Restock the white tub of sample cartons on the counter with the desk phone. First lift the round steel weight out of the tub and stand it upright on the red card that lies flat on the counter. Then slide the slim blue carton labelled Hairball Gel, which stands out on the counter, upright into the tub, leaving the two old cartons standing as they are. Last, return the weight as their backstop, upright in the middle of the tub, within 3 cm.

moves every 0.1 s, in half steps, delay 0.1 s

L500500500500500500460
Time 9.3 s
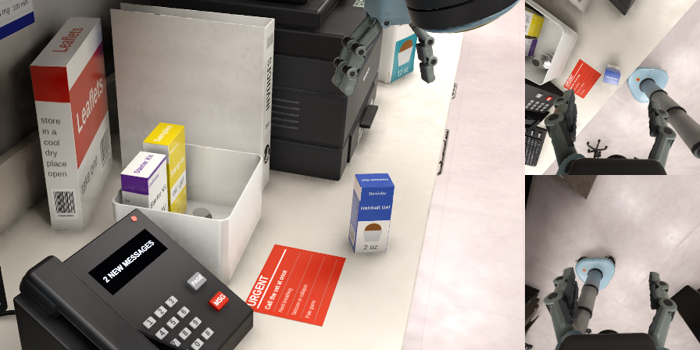C530 R691607574500600500595500531104e714576503 L542596475500600499595500531104e537537396

L493502498500500500460
L483504495500500500460
L463508490
L438516486
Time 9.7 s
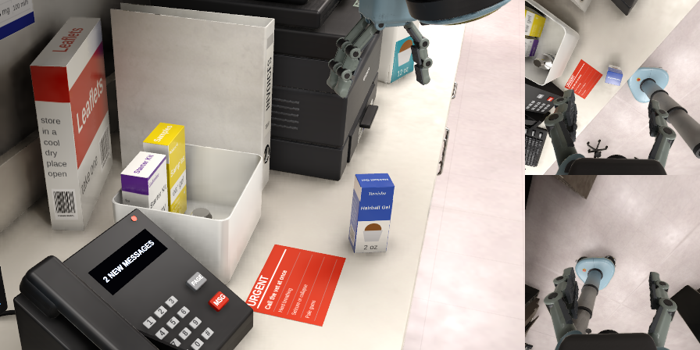C530 R691608574500600500595500531104e714576503 L540597474500600499595500531104e537535395

L422520483500502500500
L412524480501502502460
L406524480501502502460
L406524480500502500469
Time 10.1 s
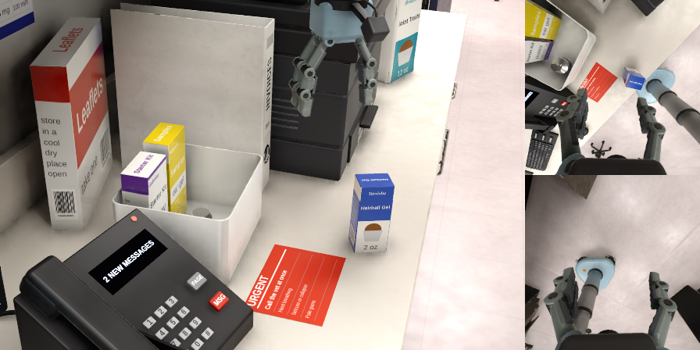C530 R690608574500600500595500531104e714576503 L522602470500600499595500530070e534524395

L406526480501502502500
L407530477
L409532477499502503500
L410536478
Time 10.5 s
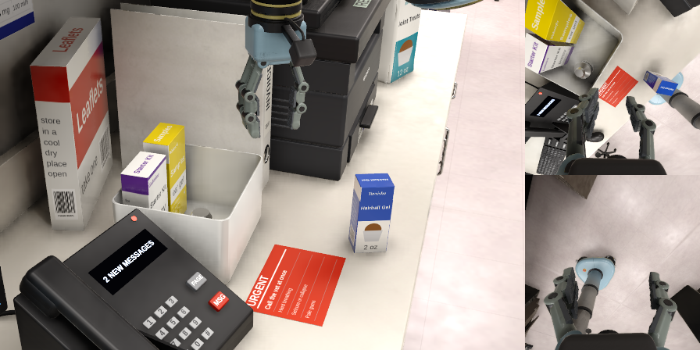C530 R690607574500600500595500531104e714576503 L501608465501600499596500529046e536532396

L417544480499502503500
L425548484
L443544488501502502500
L463536492
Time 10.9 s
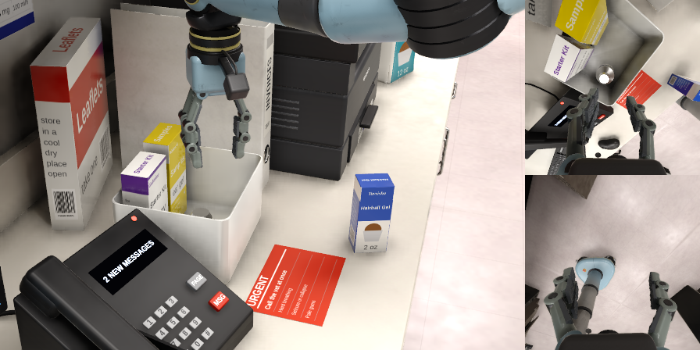C530 R690607574500600500595500531104e714576503 L484617461501600499596499527046e539545406

L479524495
L491514499
hold
hold
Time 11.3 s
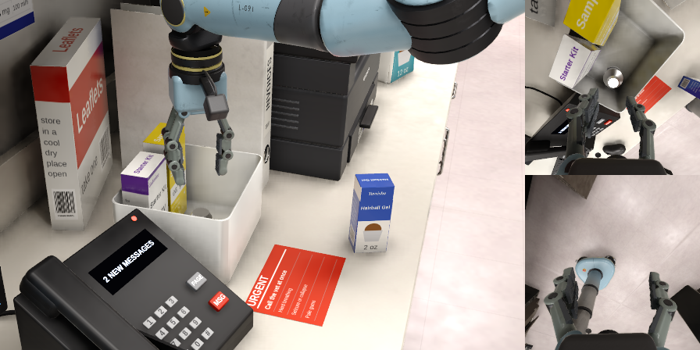C530 R690608574500600500595500531104e714576503 L480622460501600499596499527046e540549412

L500500500
hold
hold
L501506502
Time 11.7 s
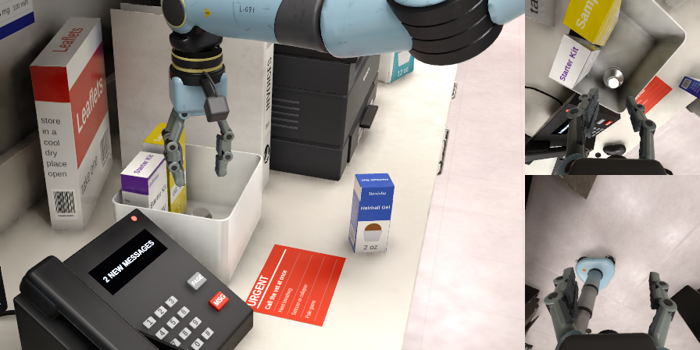C530 R690608574500600500595500531104e714576503 L479622460500600499596500527046e541549412

L499518503
L497538503498500501500
L497560503
L499568503
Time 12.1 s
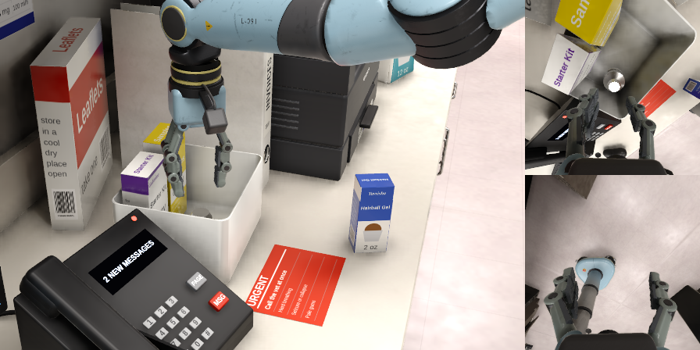C530 R690607574500600500595500531104e714576503 L479628460500600499596500527046e542551416

L501562502
L500544500
L500528500501502502472
L502516499
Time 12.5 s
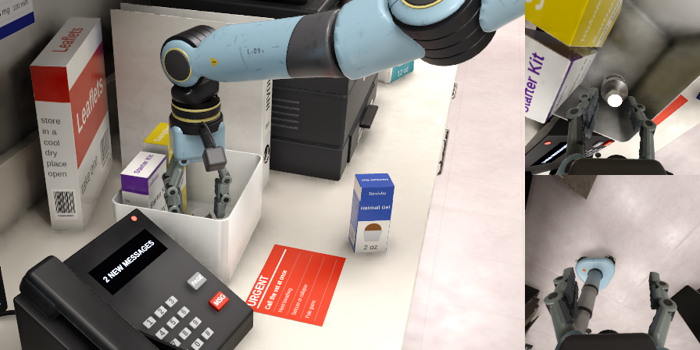C530 R690608574500600500595500531104e714576503 L479640461501600499596500527046e544554426

hold
L499502498
hold
hold
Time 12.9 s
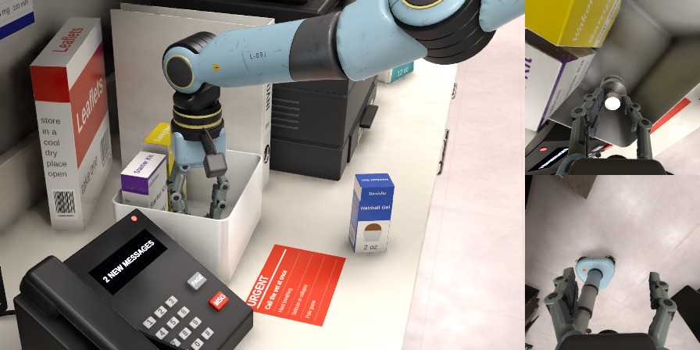C530 R691608574500600500595500531104e714576503 L479642461500600499597500526030e545555428

L499500498
L499492498
L499478498
L499452498
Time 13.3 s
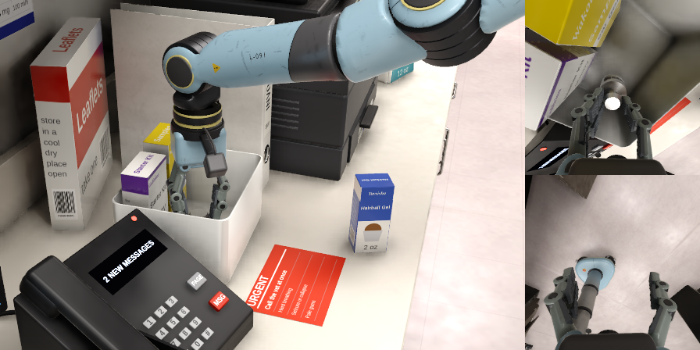C530 R690608574500600500595500531104e714576503 L479642461500600499597500526030e545555427

R504498499 L500424500
L506398498
L510388499
L522392497500500500500
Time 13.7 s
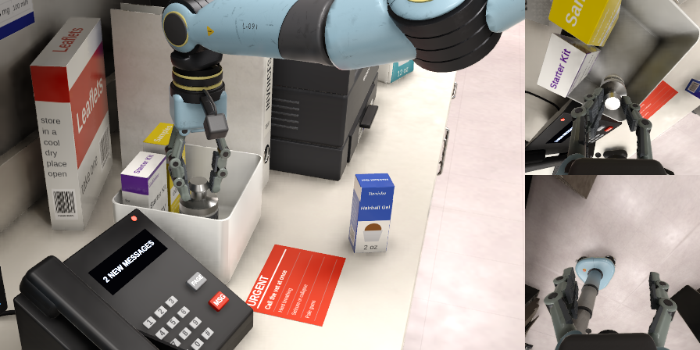C530 R690607574500600500595500531104e714576503 L479625460500600498597501526030e542552416

L537406498500498500500
L563430499500488500500
L582458499500476500500
L585492494499468498500
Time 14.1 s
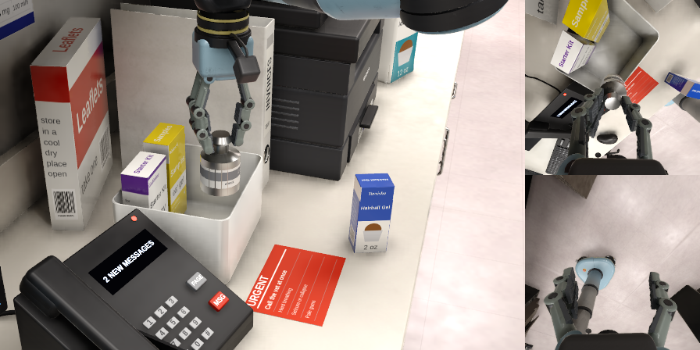C530 R690607574500600500595500531104e714576503 L489610460499600498595502532030e537538400

L573514489499464498500
L557530487501464497500
L545540482502464499500
L537546479500464500500
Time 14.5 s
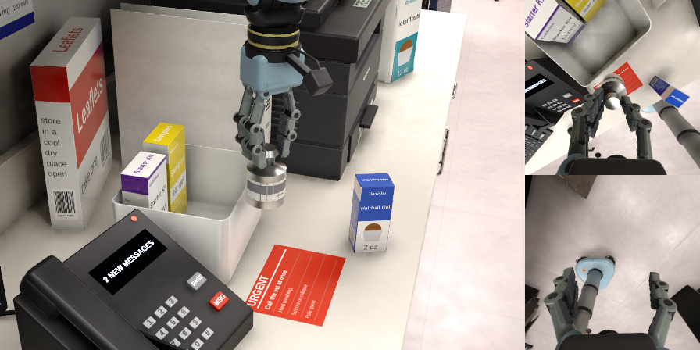C530 R690607574500600500595500531104e714576503 L504615457500600498583501555030e535525393

L533550478500464500500
L530556477500466500500
L527558474500468500500
L520548478500476500500
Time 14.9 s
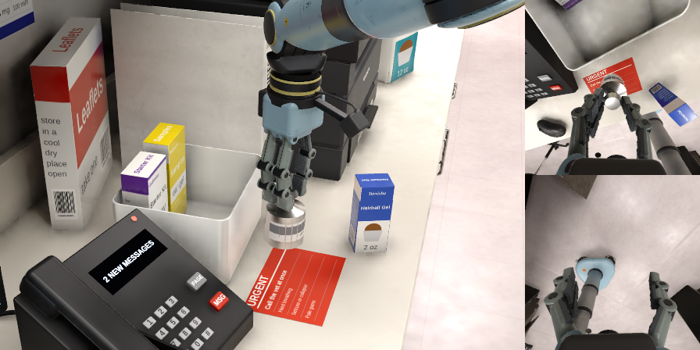C530 R690607574500600500595500531104e714576503 L511629452499600498566502575030e539533389

L514534485500484500500
L509518490
L507504495500498500500
hold
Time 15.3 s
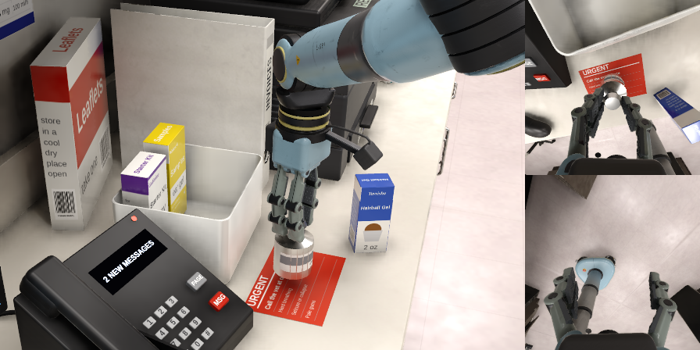C530 R690607574500600500595500531104e714576503 L513636449500600498558502582030e543542387

hold
L500492500
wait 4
L503492501
hold
L502492499
L502492499
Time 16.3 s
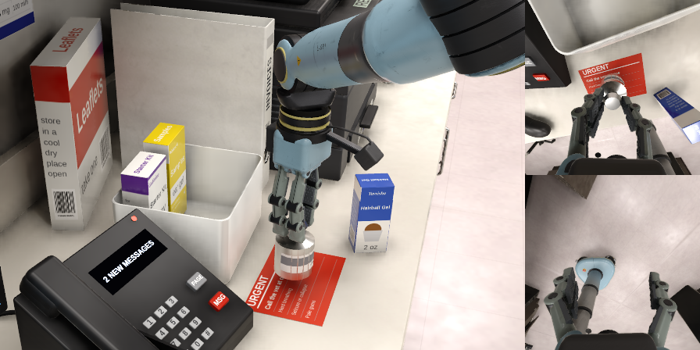C530 R690607574500600500595500531104e714576503 L513636449500600498558502582030e543542387

hold
L504498501502498499500
L507506502
L508512499
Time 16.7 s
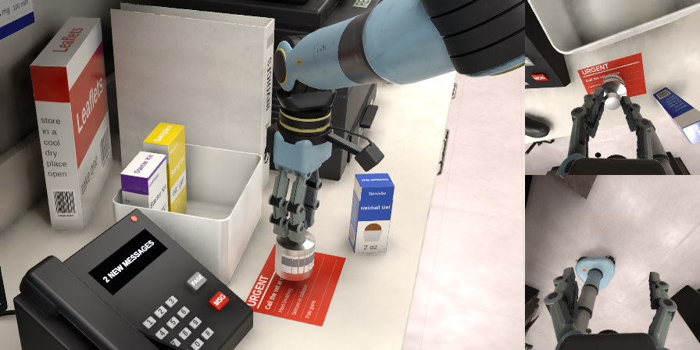C530 R690607574500600500595500531104e714576503 L514637449500600499557501582030e544542386

L506514500
L504514501502500499500
L504512501
L502504499
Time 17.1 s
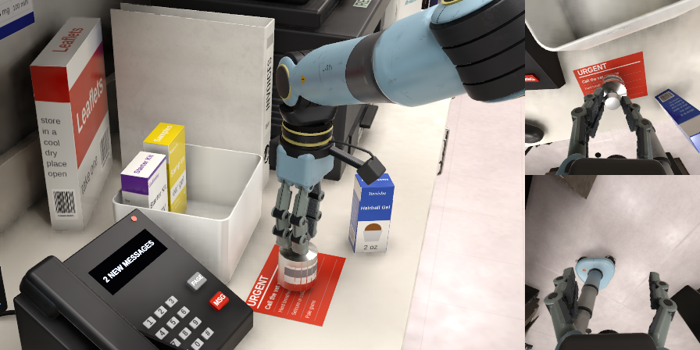C530 R690607574500600500595500531104e714576503 L514642449501600499557500582030e547547387

hold
L502496499
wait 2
L502500499500500500540
L500500500500500500540
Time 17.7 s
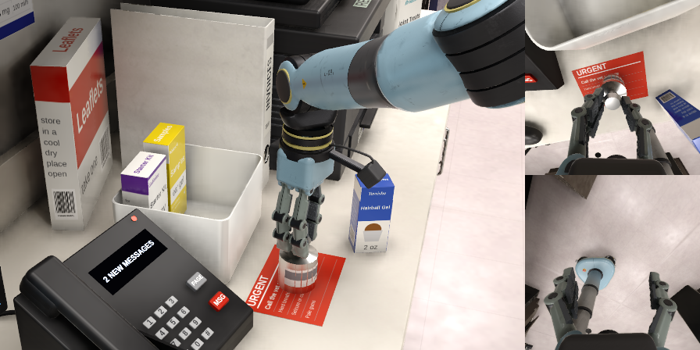C530 R690607574500600500595500531104e714576503 L515642449501600499557500582030e547549387

L500498500500500500538
L500494500
L501488497
L502476499500502500500
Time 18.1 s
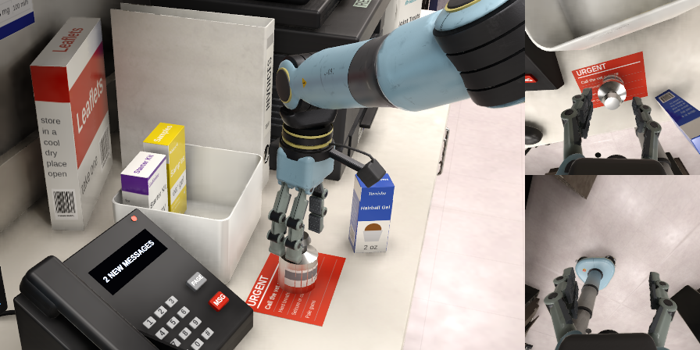C530 R690607574500600500595500531104e714576503 L515642449501600499557500582071e547549387

L506458504500510500500
L515444512500520500500
L526446521500530500500
L533454527500534500500
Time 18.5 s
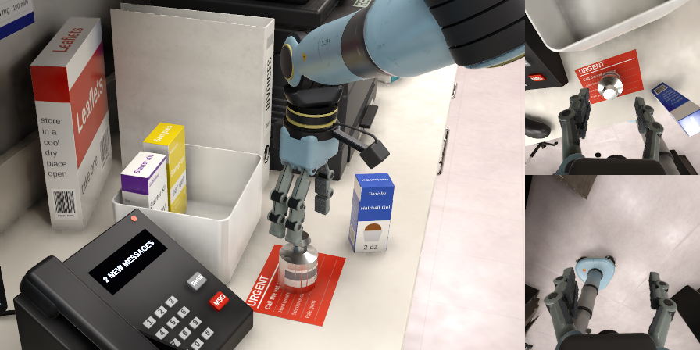C530 R690607574500600500595500531104e714576503 L516634450500600499563500578071e542538386

L536464530500536500500
L538472531499536498500
L538478531499536498500
L539482533500536500500
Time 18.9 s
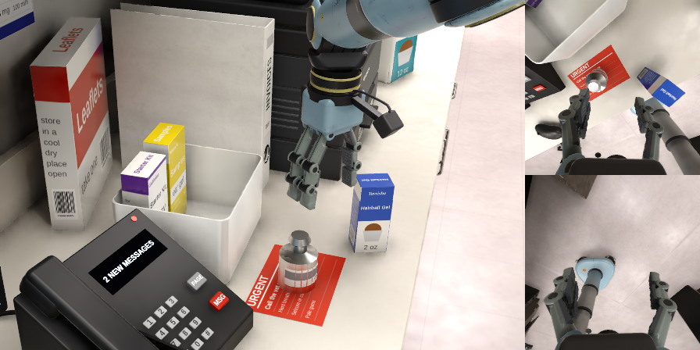C530 R690607574500600500595500531104e714576503 L524626457500600499581501558071e539533388

L542484534500536500500
L543486534500536500500
L547488537500536500500
L547492539499534498500
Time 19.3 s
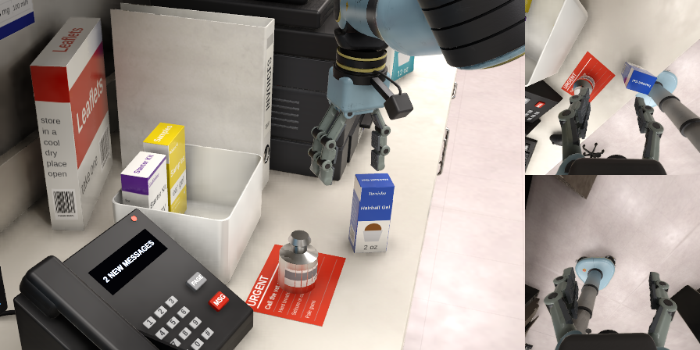C530 R690607574500600500595500531104e713576503 L532622464500600499594501534071e543543389

L542502536499528498500
L533512529500520500500
L520514516500512500500
L508510506
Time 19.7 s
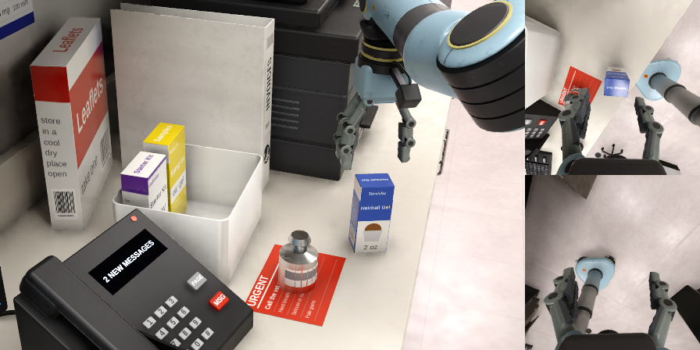C530 R690607574500600500595500531104e713576503 L541622472500600499599500513071e552559394

hold
hold
hold
hold
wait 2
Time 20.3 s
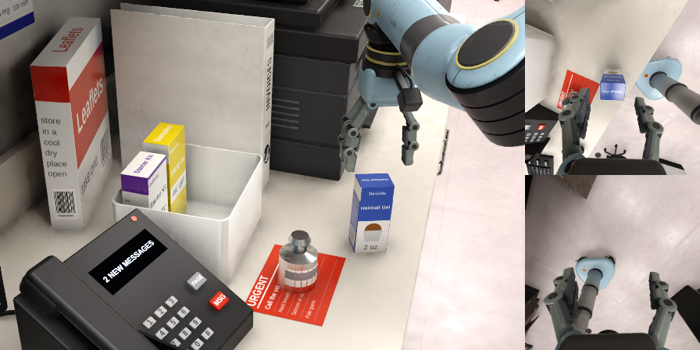C530 R690607574500600500595500531104e714576503 L542623473500600499599500511071e554561395

L499500498
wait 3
L500508500
L497520499
L498536501
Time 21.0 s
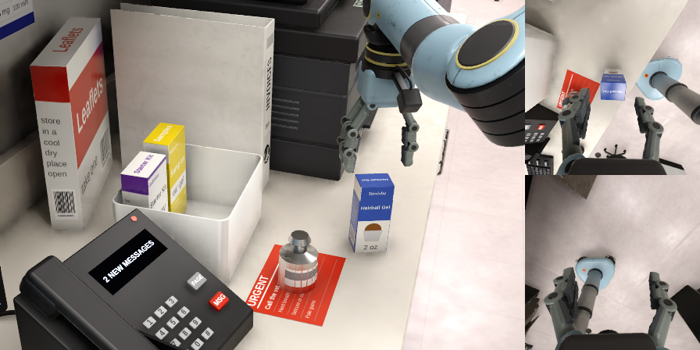C530 R690607574500600500595500531104e714576503 L542624472500600499599500511071e554562395

L498546501501500502500
L498544501
L499534498
L500524500
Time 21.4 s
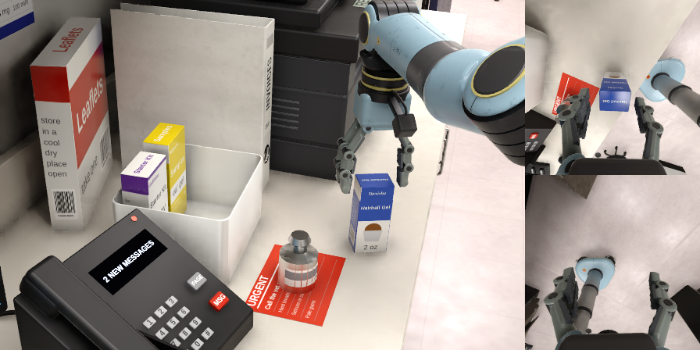C530 R690607574500600500595500531104e714576503 L541633473500600499599500511071e559568397

L502516499502500499476
L502508499
L499504498
hold
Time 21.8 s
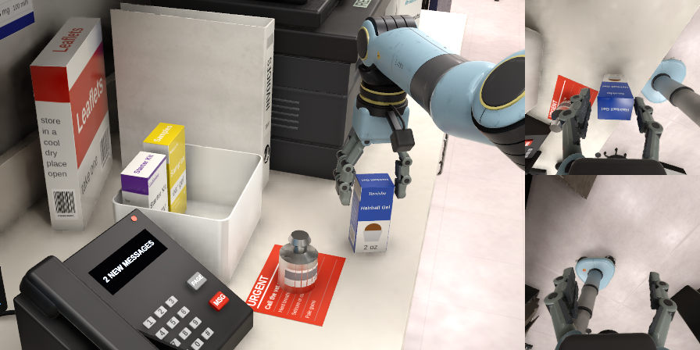C530 R690607574500600500595500531104e714576503 L541637473500600500599500511066e562569397

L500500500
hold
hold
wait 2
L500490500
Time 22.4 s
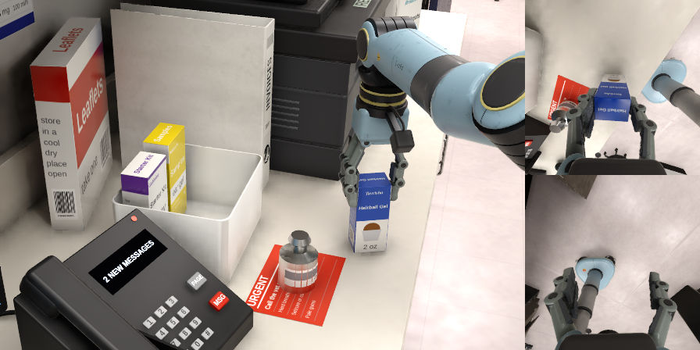C530 R690607574500600500595500531104e714576503 L541637473500600500599500511049e562570397

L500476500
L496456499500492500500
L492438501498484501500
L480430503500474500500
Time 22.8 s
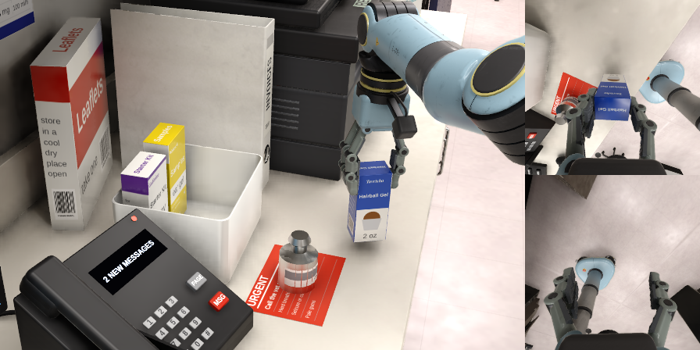C530 R690607574500600500595500531104e714576503 L540631473500600499599500515049e559567396

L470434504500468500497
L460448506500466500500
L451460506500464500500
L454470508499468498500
